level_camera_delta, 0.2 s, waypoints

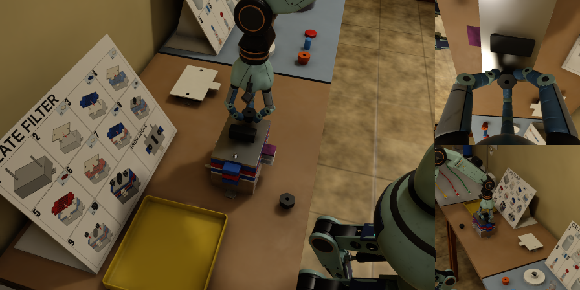R 75 579 662, 0 100 0, -77 0 64, 28, tips 0 -22 146, 18 10 145, -20 12 146. Camera 707, 0 72 69, 100 0 0

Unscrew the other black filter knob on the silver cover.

R500499501501444500485t500524488i472486482m529482480
